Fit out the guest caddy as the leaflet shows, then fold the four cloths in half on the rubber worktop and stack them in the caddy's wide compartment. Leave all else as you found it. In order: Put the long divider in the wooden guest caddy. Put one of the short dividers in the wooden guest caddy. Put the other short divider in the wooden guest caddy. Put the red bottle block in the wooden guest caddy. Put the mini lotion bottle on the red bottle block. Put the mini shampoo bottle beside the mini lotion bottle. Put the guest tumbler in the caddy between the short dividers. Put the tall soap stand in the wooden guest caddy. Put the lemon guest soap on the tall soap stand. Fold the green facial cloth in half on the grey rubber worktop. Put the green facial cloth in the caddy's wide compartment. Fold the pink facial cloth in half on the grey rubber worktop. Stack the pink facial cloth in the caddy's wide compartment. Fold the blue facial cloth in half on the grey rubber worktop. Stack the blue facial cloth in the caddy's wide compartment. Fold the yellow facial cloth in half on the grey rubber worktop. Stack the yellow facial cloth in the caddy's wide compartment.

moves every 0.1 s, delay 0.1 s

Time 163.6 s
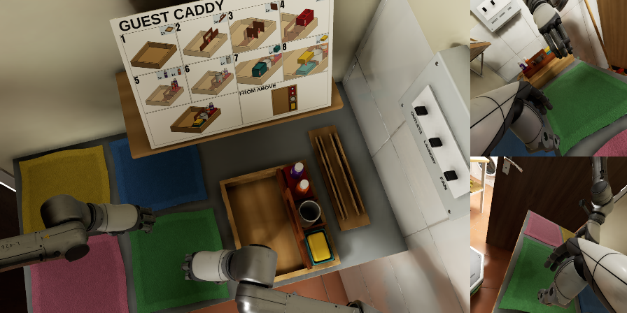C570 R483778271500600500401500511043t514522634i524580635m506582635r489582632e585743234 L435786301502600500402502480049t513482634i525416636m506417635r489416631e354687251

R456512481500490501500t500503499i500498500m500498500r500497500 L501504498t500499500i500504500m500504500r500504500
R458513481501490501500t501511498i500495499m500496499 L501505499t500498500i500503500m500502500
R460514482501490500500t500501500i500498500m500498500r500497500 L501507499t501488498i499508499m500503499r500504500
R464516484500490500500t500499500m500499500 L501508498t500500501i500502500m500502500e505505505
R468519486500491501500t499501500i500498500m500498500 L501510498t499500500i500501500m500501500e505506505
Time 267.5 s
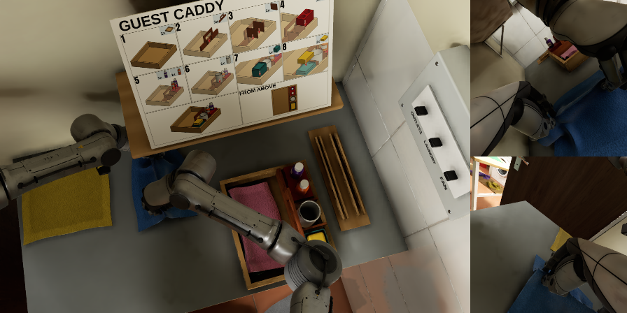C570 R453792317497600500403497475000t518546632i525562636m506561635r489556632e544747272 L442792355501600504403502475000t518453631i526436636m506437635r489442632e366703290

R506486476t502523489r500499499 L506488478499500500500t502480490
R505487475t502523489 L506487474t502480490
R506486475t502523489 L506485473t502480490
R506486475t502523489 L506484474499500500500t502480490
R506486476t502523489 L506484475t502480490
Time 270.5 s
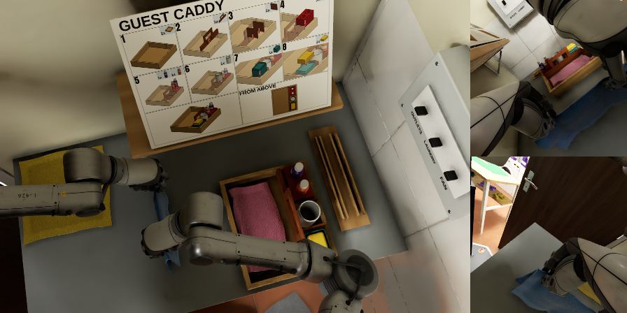C570 R458772287497600499403496474000t518546632i525562636m507561635r489556631e562743267 L448772327502600500403502474000t518453631i526436636m506437635r489442632e357677282

Rt502523489 Lt502480490
Rt502523489 Lt502480490
Rt502523489 Lt502480490
Rt502523489 Lt502480490
Rt502523489 Lt502480490
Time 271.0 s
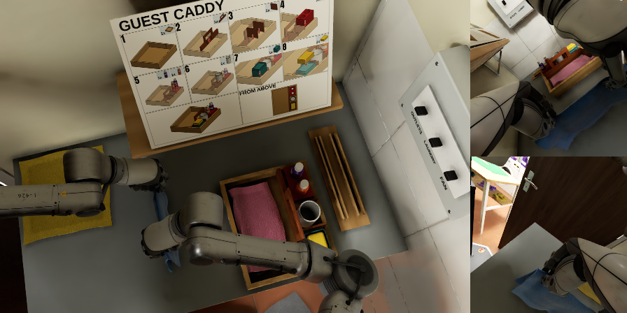C570 R458772287497600499403496474000t518546632i525562636m507561635r489556631e562743267 L448772327502600500403502474000t518453631i526436636m506437635r489442632e357677282

Rt502523489 Lt502480490
Rt502523489 Lt502480490
Rt502523489 Lt502480490
Rt502523489 Lt502480490
Rt502523489 Lt502480490
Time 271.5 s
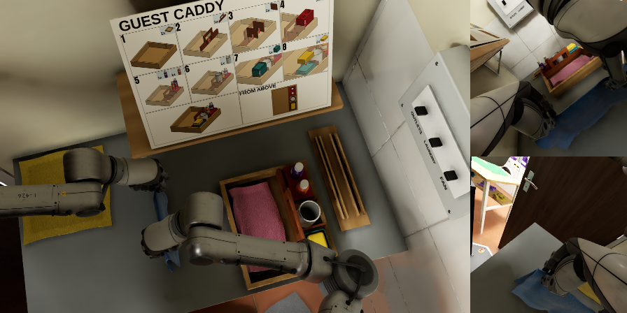C570 R458772287497600499403496474000t518546632i525562636m507561635r489556631e562743267 L448772327502600500403502474000t518453631i526436636m506437635r489442632e357677282

Rt502523489 Lt502480490
Rt502523489 Lt502480490
Rt502523489 Lt502480490 B498499500
Rt502523489 Lt502480490 B488494500
Rt502523489 Lt502480490 B474487500
Rt502523489 Lt502480490 B462481500
Rt502523489 Lt502480490 B457479500
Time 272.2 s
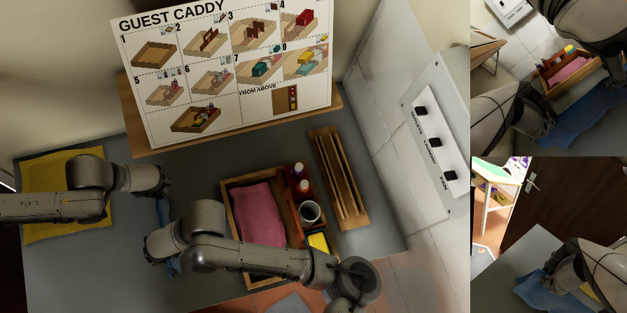C570 R462772278497600499403497474000t518546632i525562636m507561635r489556631e566743256 L451772317502600500403502474000t518453631i526436636m506437635r489442632e361677271

Rt502523489 Lt502480490 B460480500
Rt502523489 Lt502480490 B470485500
Rt502523489 Lt502480490 B485493500
Rt502523489 Lt502480490
Rt502523489 Lt502480490
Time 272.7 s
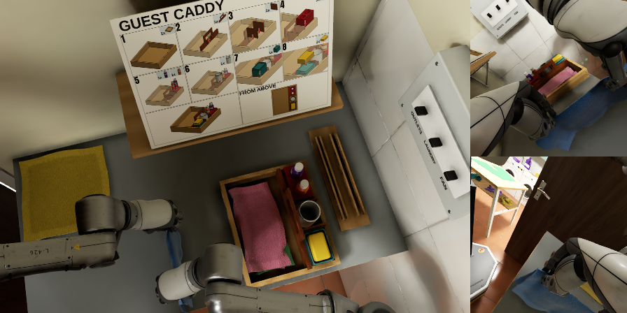C570 R468772262496600500403496474000t518546632i525562636m507561635r489556631e571744242 L458771301501600501403502474000t518453631i526436636m506437635r489442632e367678258

Rt502523489 Lt502480490
Rt502523489 Lt502480490
Rt502523489 Lt502480490
Rt502523489 Lt502480490
Rt502523489 Lt502480490
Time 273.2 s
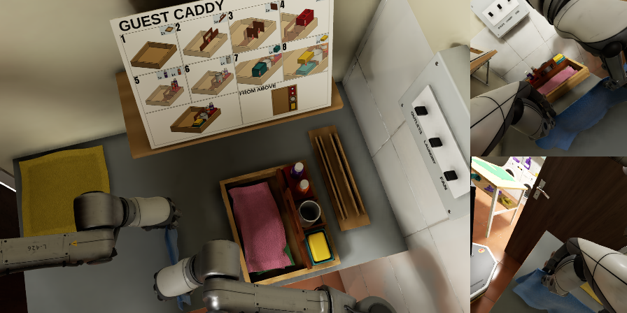C570 R467772263497600499403497474000t518546632i525562636m507561635r489556631e571743243 L457772302502600501403502474000t518453631i526436636m506437635r489442632e366677258

Rt502523489 Lt502480490
Rt502523489 Lt502480490
Rt502523489 Lt502480490
Rt502523489 Lt502480490
Rt502523489 Lt502480490
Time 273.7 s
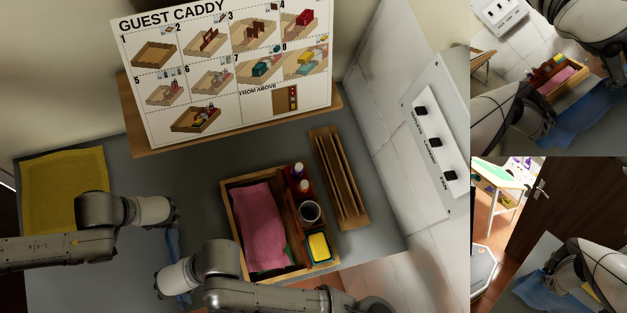C570 R467772263497600499403496474000t518546632i525562636m507561635r489556631e571743243 L457772303502600500403502474000t518453631i526436636m506437635r489442632e366677258

Rt502523489 Lt502480490
Rt502523489 Lt502480490
Rt502523489 Lt502480490
Rt502523489 Lt502480490
Rt502523489 Lt502480490
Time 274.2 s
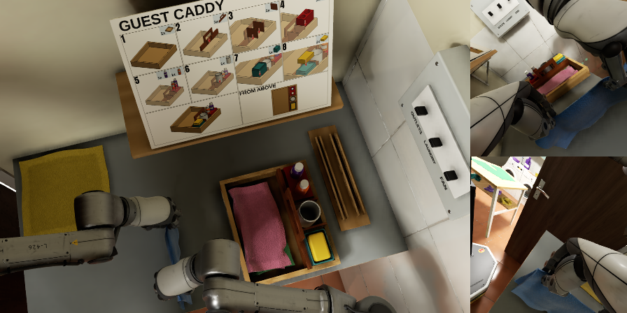C570 R467772263497600499403496474000t518546632i525562636m507561635r489556631e571743243 L457772303502600500403502474000t518453631i526436636m506437635r489442632e366677258

Rt502523489 Lt502480490
Rt502523489 Lt502480490
R501499499t502523489 L502499499t502480490
R505499501t502523489 L506499501t502480490
R510500504t502523489 L510500504t502480490
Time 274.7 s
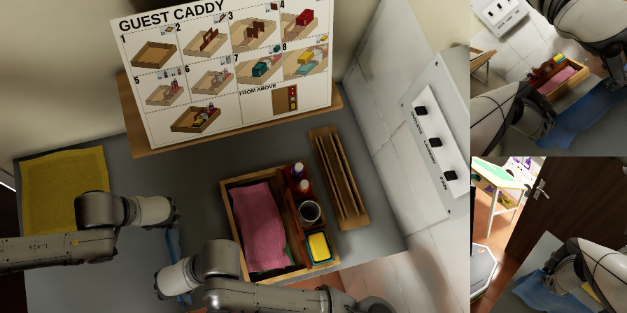C570 R467772264497600499403497474000t518546632i525562636m507561635r489556631e571743243 L457772303502600500403502474000t518453631i526436636m506437635r489442632e366677258

R515500507t502523489 L514500506t502480490
R517501508t502523489 L517501508t502480490
R516503508t502523489 L516503509t502480490
R513506507t502523489 L512505508t502480490
R507508504t502523489 L507508504t502480490
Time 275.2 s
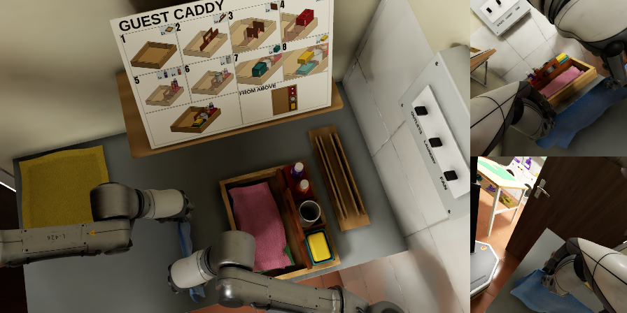C570 R475773268496600499403496474000t518546632i525562636m507561635r489556631e576742240 L465773308502600500403502474000t518453631i526436636m506437635r489442632e373679262

R502510502t502523489 L502510501t502480490
R497511499t502523489 L497511499t502480490
R494510497t502523489 L494511498t502480490e501507502
R492510496t502523489 L492510496t502480490e500505501
R491510496t502523489 L491509496t502480490
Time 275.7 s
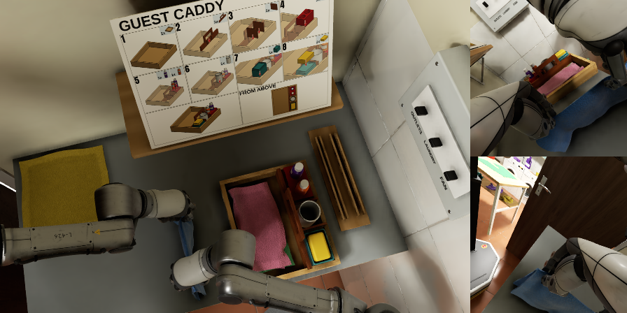C570 R474780269497600499403497474000t518546632i525562636m507561635r489556631e575746239 L464780308502600500403502474000t518453631i526436636m506437635r489442632e374683264

R489509495t502523489 L489510495t502480490
R487509495t502523489 L488510495t502480490
R486510495t502523489 L486510494t502480490
R485510495t502523489 L485510494t502480490
R485511494t502523489 L485510494t502480490
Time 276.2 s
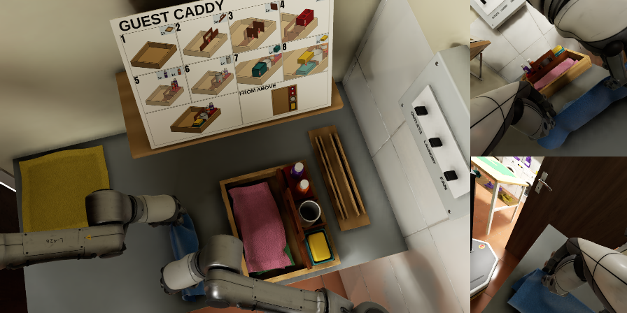C570 R467786267497600499403497474000t518546632i525562636m507561635r489556631e569750240 L456786306502600500403502474000t518453631i526436636m506437635r489442632e369686262

R485511494501500499500t502523489 L485511494501500499500t502480490
R485512494t502523489 L485514494501500498500t502480490
R484513494501500498500t502523489 L485515494501500498500t502480490
R485515494501500497500t502523489 L485515494501500498500t502480490
R485514495501500498500t502523489 L486514494501500498500t502480491
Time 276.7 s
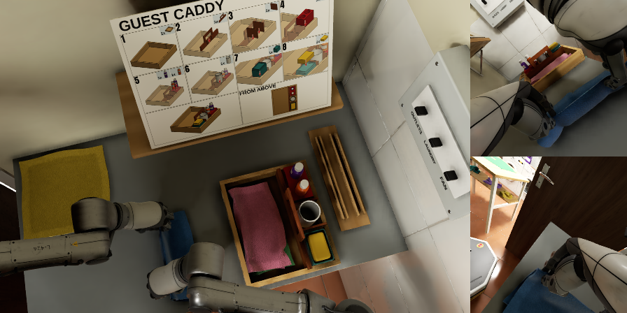C570 R458793264500600500403500474000t518546632i525562636m507561635r489556631e561754241 L448793304505600502403506474000t518453631i526436636m506437635r489442632e362692259

R486513495501500498500t502524489 L486513494501500497500t502480491e492512496
R487512494501500497500t502524489 L487512494501500497500t502480491e488515493
R487512494502500496500t502524489 L487511494501500497500t502480490m500509496e487518492
R487510495502500496500t502524489 L487511494501500496500t502480490e488517492
R489509496501500497500t502524489 L490509495501500496500t502480490
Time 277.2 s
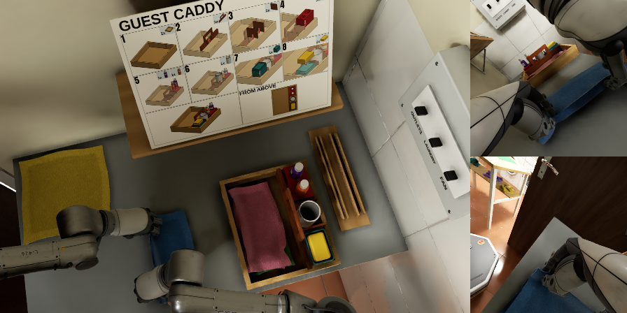C570 R450801262507600502404507474000t518546633i525562636m507561635r489556631e552757242 L440801302512599503404512475000t518452631i526435636m507437635r489442632e355699254

R493508496501500497500t502524489m499491496r500499500 L493508495501500497500t502480491
R496505497501500498500t502524489 L497505496t502480491
R498503498501500499500t502524488 L499503497500500499500t502480491
Rt502524488 L501501498t502480490i496518493m499510496
Rt502524488 Lt502480490
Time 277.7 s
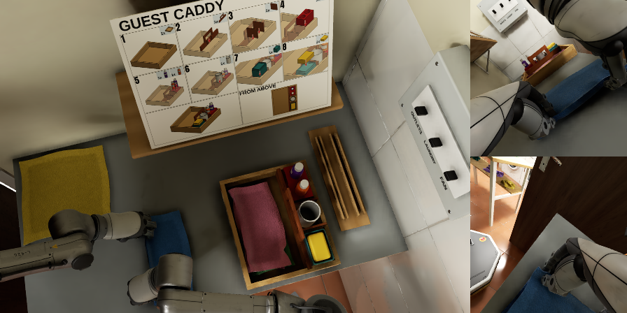C570 R448804262510599503404510474000t518546633i525562636m506561635r489556631e549757243 L437804301515599504405516475000t518452632i526435636m507437636r489442631e352704251

Rt502524489 Lt502480490r500501500
Rt502524489 Lt502479490
Rt502523489 Lt502480491
R499499498t501516493i498486495m500495498r500502500 L500499498t501487494i498514495m500506497r500498500
R498499498t500504499i499494498m501498499r500504500 L498498498t499499500i499507498m500502499r500495500
R497499498t498491501i500503499m501505500r500508500 L498498498t498512502i499499499m500496499r500490500
R497499498t499493501i500500499m501501500r500505500 L498499497t498510503i499501500m500499500r500494500
R498498498t498490501i500503499m500504500r500507500 L498498497t498514502i499497500m500495500r500494500
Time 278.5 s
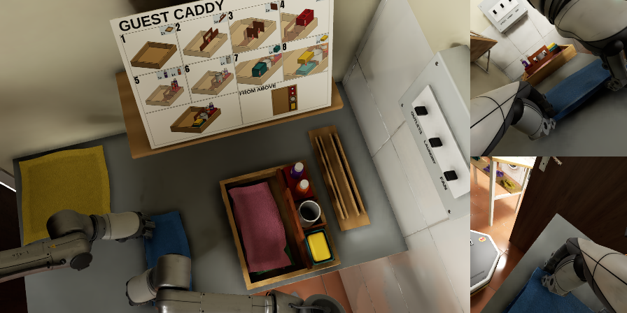C570 R447803262510599503404510474002t518544633i525563636m506562635r489560631e548757243 L436803301516599504405516475002t518455632i525436635m507437635r489438631e350704250

R498497498t498488501i500506500m500506500r500507500 L498496498t498511501i500493500m500494500r500494500
R499494498t498489500i500508500m500508500r500509500 L500494498t499507500m500494500r500494500
R501492499t499494500 L501492498
R501492499t500499500 L502491498r500498500
R501492499 L502492498
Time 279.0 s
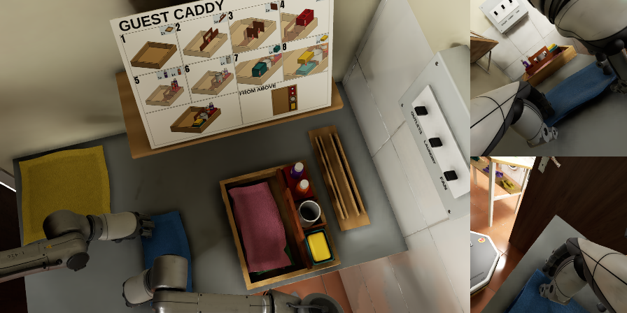C570 R446801261510599503404510474026t515529634i525571635m507571635r489572631e547756244 L435801301516599504405516475025t515470634i525429635m507429635r489429631e349703249

hold
Rt500501500
hold
hold
R501501501 L502501503
R502504502 L502503507
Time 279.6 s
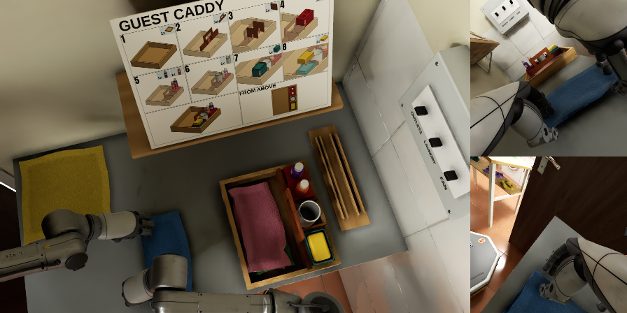C570 R446800261510599503404510474025t515530634i525571635m507571635r489572631e547756244 L435800301516599504405516475025t515470634i525429635m507429635r489428631e349702249

R502506503 L502506507
R501507503 L502507506
R501507501 L502507504
R501507499 L501506502
R501505499 L501504500
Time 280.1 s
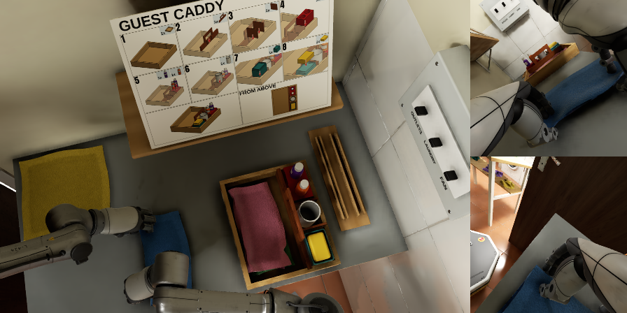C570 R446803263510599503404510474025t515530634i525571635m507571635r489572631e547757244 L436804305515599504405516475025t515470634i525429635m507429635r489428631e350708250

R501503499t500502500m500498500r500498500 L501503499t500498500m500502500r500502500
R502501499t500501500i500501500m499500500r500496500 L502502499i500499500m500501500r500503500
R503500499t501507499i499497500m500498500r500495500 L503501499t501493498i500502499m500502499r500505500
R504500500t500501500i500500501r500499500 L504502499t502483495i499507498m500504498r500504500e506500505
Rt501504500i500496500m500495500r500497500 L504501499t502482495i499509498m500505498e506499505
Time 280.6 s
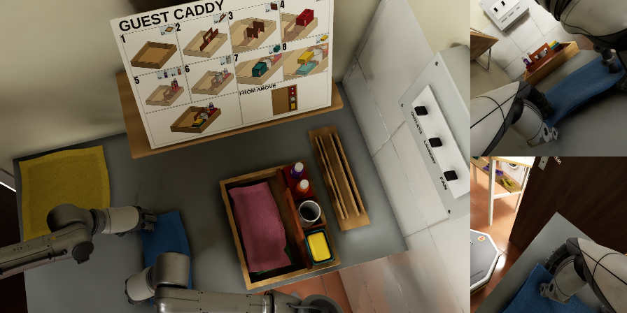C570 R447805263510599503404511474021t516532634i525570635m506570635r489568631e548757243 L436805305515599504405516475020t516467633i525430634m507431635r489432631e351708251

R503500499t500503500i500496500 L504499499t502479492i499512497m499506498e504502503
R503500499t500504499i500496499m500499499r500496500 L503499499t501483493i499511497m499506498r500501500e501503501
R503500499t501515495i499491497m500496498r500496500 L503499499t501484494i499510497r500502500
R503499499t503525490i498486495m500493497r500496500 L503499499t501485494m500505499
R503499499t503526489i498486495 Lt501484493i499511496m500506498r500503500
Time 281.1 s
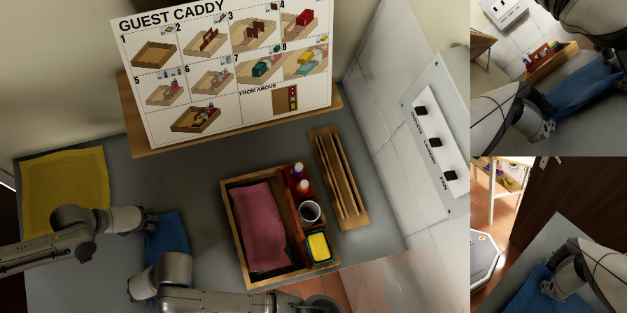C570 R448805263510599503404511474012t516537633i525565634m506566634r489565631e548758243 L437805306516599504405516475002t518454630i524436633m506435633r489434631e352708252

Rt502521491m500495498 L502500499t501483493m500507498
Rt502521491 Lt501483493i498512496r500502500
Rt502521491m500495499r500498500 Lt501483492i498512496r500502500
Rt502522491i499488496 Lt501483492i498513496m500507498
Rt502522491i499487496 Lt501482492r500502500
Rt502522490m499494498r500497499 Lt501482492m500507498
Rt502523490i498486495 Lt501481491i499514495m500508497r500502500
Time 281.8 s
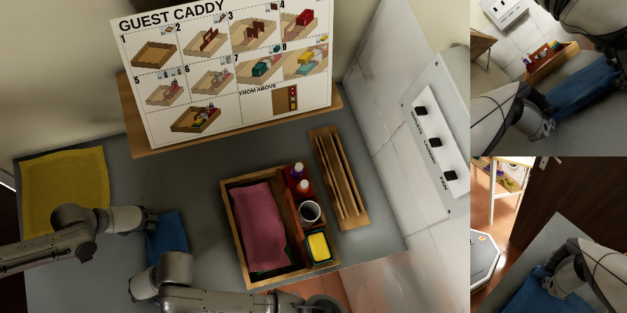C570 R448805263510599503404510474002t518543632i525562634m506561634r489561632e549758243 L438805306516599504405516475001t518454631i524436634m506437634r489439632e352708252

Rt502523490i497486495m500493498r500497499 Lt501481491
R501498499t502524490 L501498499500500501500t501480491
R501495499500501501500t502524489i497485494 L502495498500500502500t501480491
R502490499499501502500t502525489m499493497r500497500 L503490499499500502500t501480491
R504485499499500503500t503525489i498484494 L504485500499500503500t501480491i497514495m500509497r500501500
R505482500500500503500t502525489 L505482499500501503500t501480491
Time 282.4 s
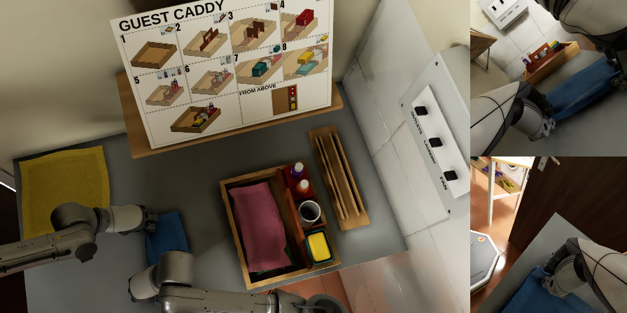C570 R448803264509600502404509475002t517543633i524562635m507561634r489559631e550757243 L438803306514599503404514475000t518453631i525437634m507436635r489440632e353705253

R506481501500501503500t503525489 L506480499500501503500t502480491
R506480500499501503500t503525489m500492497 L506479500499500503500t502480491i498515494m499509496r500501500
R506479500499500503500t503525489r500499500 L507478500499500503500t502479490
R508477501499500502500t503525489 L508477500499500503500t502479490e507482504
R509474501499500502500t503526488i498483493r500498500 L509474501500500503500t502479490
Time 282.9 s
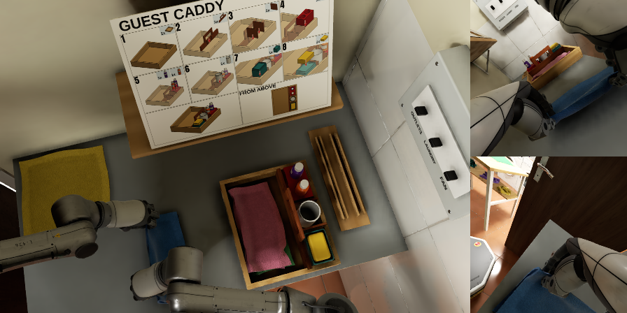C570 R451791264502600501403502475002t517543633i525562635m506561635r489557632e555753244 L441791306508600502403508475000t518453632i525437635m507437635r489442632e356694254

R511472502499500503500t503526488 L511472501500500503500t502479490
R513473502t503526488 L513471501499500503500t502479490
R514473502499500502500t503526488m500491496 L514472502499500502500t502479490
R515474503499499503500t503526488 L515474503499500502500t502479490
R518477503t503526488 L518477503t502479490e515488508
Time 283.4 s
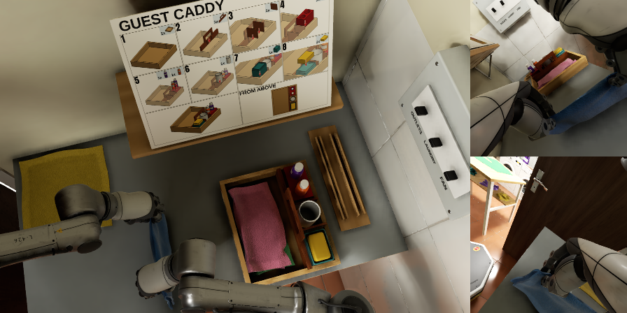C570 R457777266498600499403498475001t518544633i527561635m507561635r489556632e562746245 L446777308503600501403503475000t518454632i525437635m506437635r489442632e360685256

R521479504t503526488 L521479503500500501500t502479490
R525480505t503525488 L525479504t502479490
R529480505t503525488 L529480506t502479490
R532482506t503526488 L532481506t502479490
R534484507t503526488 L534483506501499500500t502479490e528493513
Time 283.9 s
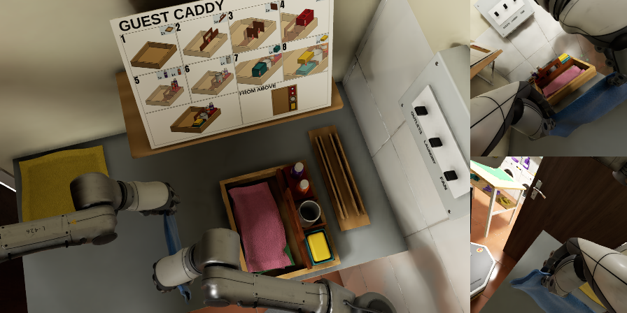C570 R471765269497600500403497475001t518544633i527561635m507561635r489556632e574739244 L460766311502600500403502475000t518454632i525437635m506437635r489442632e370679261

R535486507t503525488 L535486507t502479490e530493513
R535488508t503526488 L535488508t502479490
R534493509t503526488 L534492509t502479490
R532496510t503526488 L532496509t502479490
R532498510t503526488 L532498510t502479490
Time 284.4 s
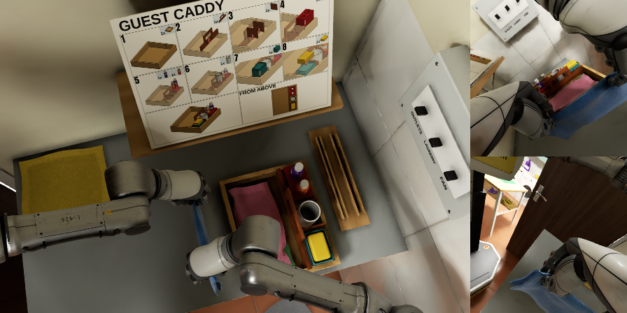C570 R490760274496600499403496475001t518544633i527561635m507561635r489556632e586734238 L479760316502600500403502474000t518454632i525437635m506437635r489442632e385678267

R533499510t503526488 L532498510t502479490e533507511
R534498510t503526488 L534498510t502479490e535507510
R534498510t503526488 L534498510t502479490e535509509
R534499511t503526488 L533499510t502479490
R533499511t503526488 L533499510t502479490
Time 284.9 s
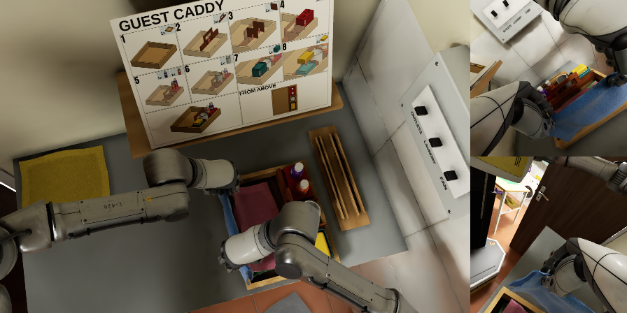C570 R507759279496600499403496475001t518544633i527561635m507561635r489556632e593731232 L495759322502600500403502474000t518454632i525437635m506437635r489442632e400680271

R531499510t503525488 L532498510t502479490
R530499510t503525488 L529499510t502479490
R528500509t503526488 L528499509t502479490
R526500508t503526488 L526500507t502479490e534513501
R524503506t503526488 L524503506t502479490e534511499
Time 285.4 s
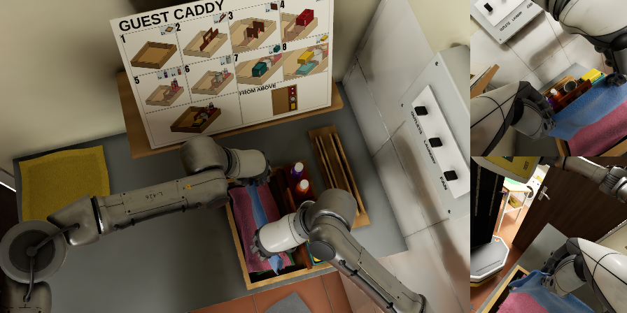C570 R526759286496600499403496475001t518544633i527561635m507561635r489556632e600728227 L515759328502600500403502474000t518454632i525437635m506437635r489442632e421688273

R523505505t503526488 L523504505t502479490e533516499
R518505504t503526488 L518504504t502479490e526517498
R512503502t503526488 L512504502t502479490e521514499
R506501501t503526488 L505502500t502479490e512507498
Rt503526488 Lt502479490
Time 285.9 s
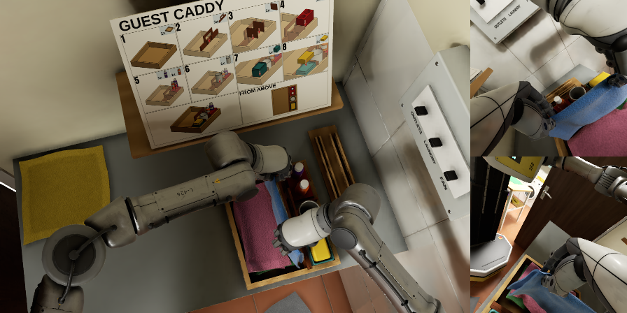C570 R536762289496600499403496474001t518544633i527561635m507561635r489556632e602728224 L525762331502600500403502474000t518454632i525437635m506437635r489442632e432693272

Rt503526488 Lt502479490
Rt503526488 Lt502479490
Rt503526488 Lt502479490
Rt503526488 L499499499t502479490
Rt503526488 Lt502479490
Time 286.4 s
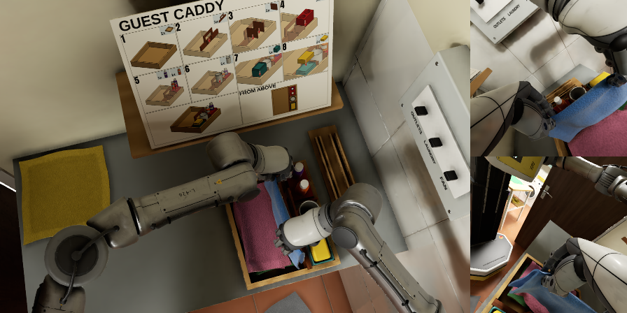C570 R537762289497600499403497475001t518544633i527561635m507561635r489556632e602728224 L526762331502600501403502474000t518454632i525437635m506437635r489442632e432693272

R498499498t503526488 Lt502479490
Rt503526488 Lt502479490
R498499499t503526488 Lt502479490
Rt503526488 Lt502479490
Rt503526488 Lt502479490
Rt503526488 Lt502479490
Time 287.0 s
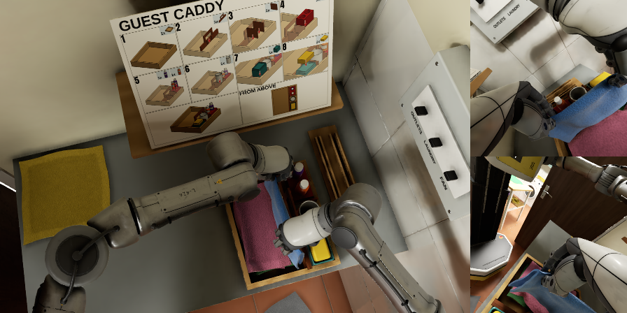C570 R536762289497600499403497475001t518544633i527561635m507561635r489556632e602728224 L526762331502600501403502474000t518454632i525437635m506437635r489442632e432693272

Rt503526488 Lt502479490
Rt503526488 Lt502479490
R499500500t503526488 L498501500t502479490
R499503502t503526488 L499503502t502479490
R500507504t503526488 L500507504t502479490
R501511505t503526488 L501510505t502479490
R502512504t503526488 L502511504t502479490
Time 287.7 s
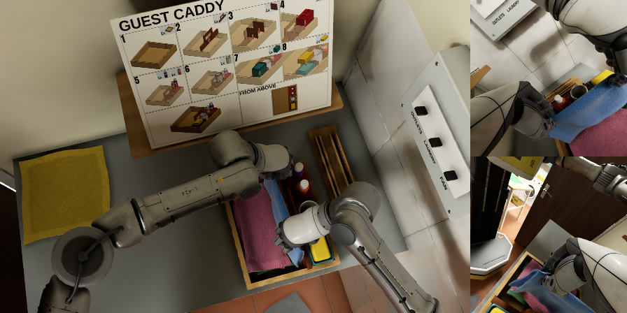C570 R537765291497600499403497475001t518544633i527561635m507561635r489556632e601729225 L526765333502600501403502474000t518454632i525437635m506437635r489442632e434695272

R504511503t503526488 L503511502t502479490
R505510502t503526488 L505510501t502479490
R506509501t503526488 L506508500t502479490
R505508500t503526488 L504507500t502479490
R503507500t503526488 L502507499t502479490
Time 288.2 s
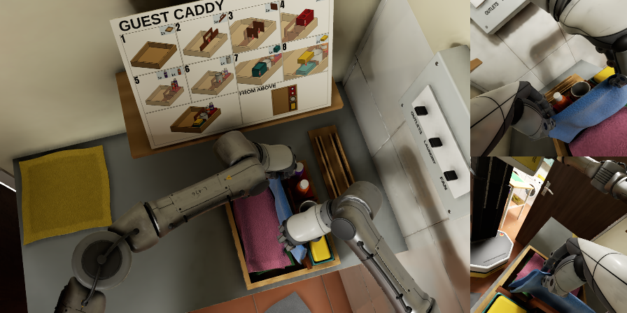C570 R540772293497600499403497475001t518544633i527561635m507561635r489556632e600732225 L529772335502600500403502474000t518454632i525437635m506437635r489442632e442703270

R499507499t503526488 L498507498t502479490
R494507497t503526488 L494507496t502479490
R489507496t503526488 L489507495t502479490
R486508495t503526488 L485508494t502479490
R485508493t503526488 L484508493t502479490e487502504
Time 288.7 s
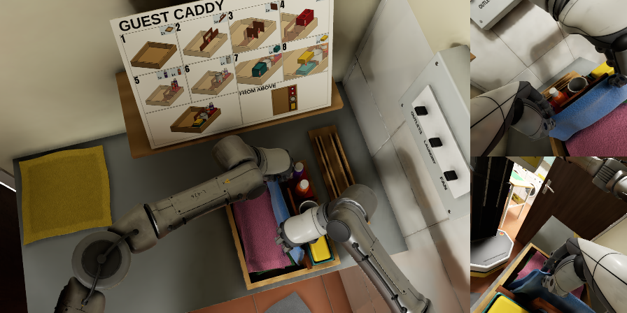C570 R538776292497600499403497475001t518544633i527561635m507561635r489556632e600734224 L527776334502600501403502474000t518454632i525437635m506437635r489442632e439705271

R484509493t503526488 L484508493t502479490e487500503
R484510493t503526488 L483509492t502479490
R483510493t503526488 L482510492t502479490
R482511493t503526488 L482511493500500499500t502479490
R482513493501500499500t503526488 L482512493t502479490
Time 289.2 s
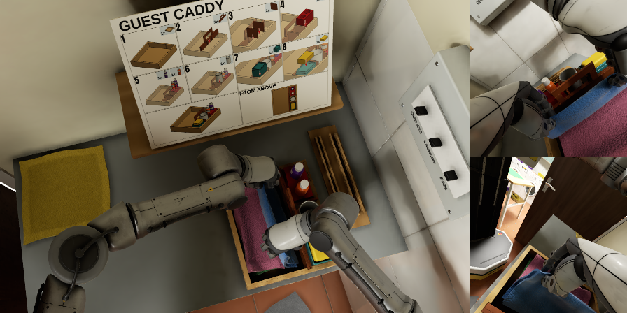C570 R529782289497600499403497475001t518544633i527561635m507561635r489556632e597739224 L518782331502600501403502474000t518454632i525437635m506437635r489442632e429703273

R482513493501500498500t503526488 L481513493500500498500t502479490
R482512493501500498500t503526488 L482513493501500498500t502479490
R483512493501500498500t503526488 L483512492501500498500t502479490
R484511493501500498500t503526488 L483511492501500498500t502479490e484506500
R484508493501500497500t503526488 L484508493501500497500t502479490e485504500
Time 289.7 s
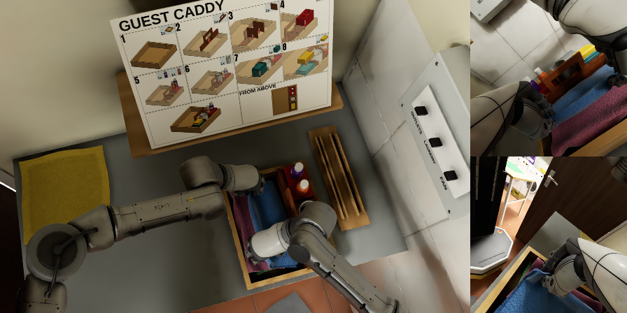C570 R520790286500600500403501475001t518544633i527561635m507561635r489556632e594744225 L509789328506600502404506474000t518454632i525437635m506437635r489442632e418705274

R486506494501500497500t503526488 L485506493500500497500t502479490e487504500
R489503495501500498500t503526488 L488503495500500498500t502479490
R492501496500500498500t503526488 L493501496501500498500t502479490
R496499497t503526488 L496499496t502479490
Rt503526488 L498499497t502479490
